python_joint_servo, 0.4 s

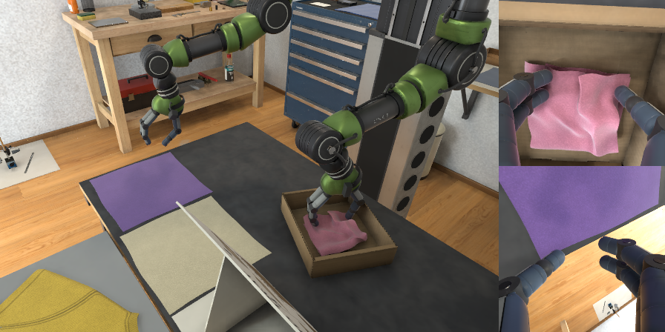R joints 6 18 63 0 -95 -1, 591 -273 69, 42 -3 -91, 90 -8 42, 37, tips 0 -27 146, 12 26 147, -12 27 147. L joints -5 -8 84 -8 -114 -18, 321 206 21, 0 -5 -100, -93 36 -2, 69, tips 0 45 145, 12 -39 147, -12 -44 146. Torso joints 820. Base. Camera 826 645 617, -43 -70 -58, -86 51 1
right.servo_j([0.103, 0.311, 1.091, -0.004, -1.666, -0.021])
right.gripper.move(0.037)
right.move_thumb(0.000, -0.027, 0.146)
right.move_index(0.012, 0.026, 0.147)
right.move_middle(-0.012, 0.027, 0.147)
left.servo_j([-0.093, -0.141, 1.464, -0.148, -1.987, -0.310])
left.gripper.move(0.069)
left.move_thumb(0.000, 0.045, 0.145)
left.move_index(0.012, -0.039, 0.147)
left.move_middle(-0.012, -0.044, 0.146)
torso.move(0.820)
base.move(0.000, 0.000, 0.000)

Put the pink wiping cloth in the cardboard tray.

right.move_thumb(0.000, -0.028, 0.146)
right.move_middle(-0.012, 0.026, 0.147)
left.servo_j([-0.098, -0.124, 1.442, -0.143, -1.986, -0.305])
left.gripper.move(0.087)
left.move_thumb(0.000, 0.054, 0.145)
left.move_index(0.012, -0.046, 0.147)
left.move_middle(-0.012, -0.053, 0.146)
